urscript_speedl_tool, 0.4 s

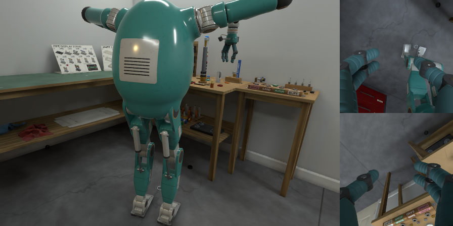R 359 70 1245, 0 100 -1, -29 1 96, 55, tips 0 -37 145, 12 36 147, -12 35 147. L -240 175 1447, 0 100 2, 98 1 -17, 54, tips 0 36 146, 12 -35 147, -12 -35 147. Base. Camera 1074, 1 32 95, 100 -3 0

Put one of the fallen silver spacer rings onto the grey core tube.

speedl(in_tool([-0.011, -0.006, 0.225, 0.00, 0.00, 0.04]), a=5) # right
rq_move(142) # right
set_thumb([0.000, 0.000, 0.000]) # right
set_index([0.000, 0.000, 0.000]) # right
set_middle([0.000, 0.000, 0.000]) # right
speedl(in_tool([0.008, -0.057, 0.117, 0.01, -0.01, -0.57]), a=5) # left
rq_move(145) # left
set_thumb([0.000, 0.000, 0.000]) # left
set_index([0.000, 0.000, 0.000]) # left
set_middle([0.000, 0.000, 0.000]) # left
set_base([-0.001, 0.000, 0.000])
